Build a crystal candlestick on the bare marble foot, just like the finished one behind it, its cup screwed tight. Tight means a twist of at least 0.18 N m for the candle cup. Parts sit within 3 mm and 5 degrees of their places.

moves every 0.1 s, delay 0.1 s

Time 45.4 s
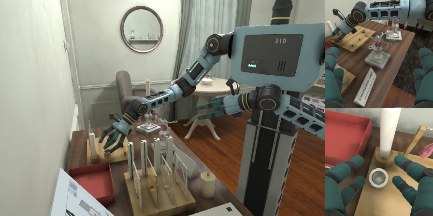C519 R435609442439566456441499581044t519470631i519530631m481530631r481470631e528557513 L543561433428537559563500578112t519566631i519434631m481434631r481566631e652567383

R497509497
hold
hold
hold
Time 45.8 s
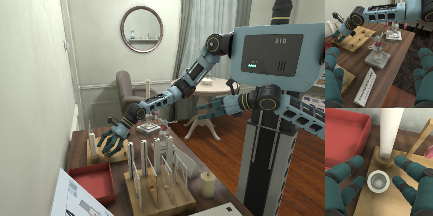C519 R434613441439566456441499581044t519470631i519530631m481530631r481470631e526558510 L543561433428537559563500578112t519566631i519434631m481434631r481566631e652567383

Rt500505500i500495500m500495500r500506500
Rr500510500
Rt500505500i500495500m500495500r500505500
Rt500505500i500495500m500494500r500505500
Rt500505500i500495500m500495500r500501500
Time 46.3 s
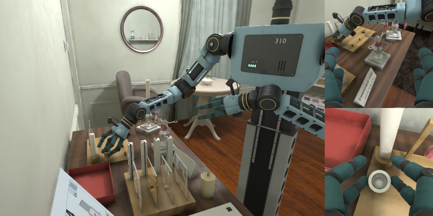C519 R434613441439566456441499581035t519475631i519525631m481525631r481476631e526558510 L543561433428537559563500578112t519566631i519434631m481434631r481566631e652567383

Rt500503499i500496499m500495499r500505499
Rt500509496i500486495m500484494r500517494
Rt500515494i500476490m500474489r500527489
Rm500474489r500527489
